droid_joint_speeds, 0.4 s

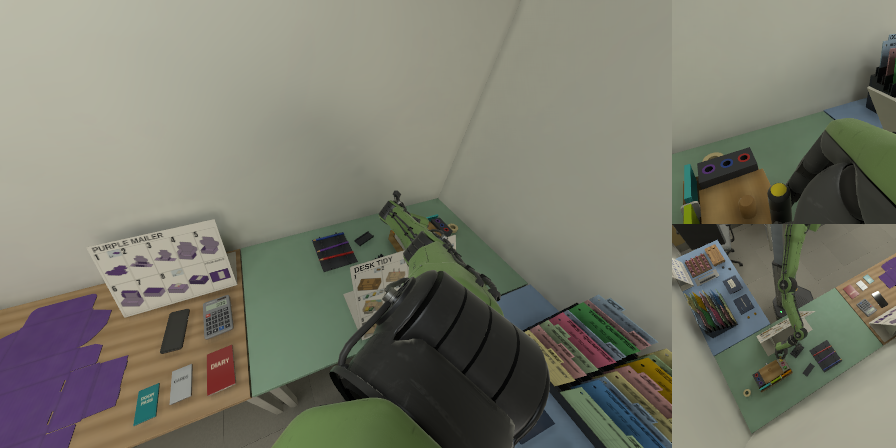R joints 12 51 40 -72 151, 283 -771 207, 21 -55 -81, -93 -37 0, 3, tips 15 34 125, 15 61 126, 7 45 63, -10 43 56. Torso joints 908. Base. Head -49 46. Camera 103 -61 884, 46 -52 -72, -75 -66 0

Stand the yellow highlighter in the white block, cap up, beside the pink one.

[-0.01, 0.01, 0.02, -0.01, 0.00, 1.00, 0.000, 0.000, 0.000, 0.000, 0.000, 0.000, 0.000, 0.000, 0.000, 0.000, 0.000, 0.000, -0.031, 0.000, 0.000, 0.000, 0.00, 0.00]
